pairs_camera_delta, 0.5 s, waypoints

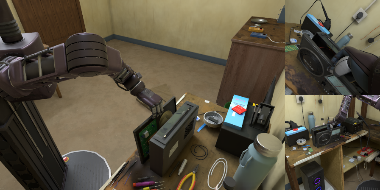R 58 72 725, 21 83 51, 86 10 -50, 0, tips 13 31 104, 17 45 105, 4 42 103, -10 40 102, -24 42 92. Camera 1422, -4 -80 -60

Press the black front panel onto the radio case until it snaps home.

position x=+4 y=+5 z=+0 rotation rx=+0.0 ry=-1.0 rz=-1.2 grip=-1 thumb thumb_x=-1 thumb_y=+15 thumb_z=-6 index index_x=+0 index_y=-9 index_z=-3 middle middle_x=+0 middle_y=-1 middle_z=-1 ring ring_x=+0 ring_y=-1 ring_z=+0 little little_x=+0 little_y=-1 little_z=+0
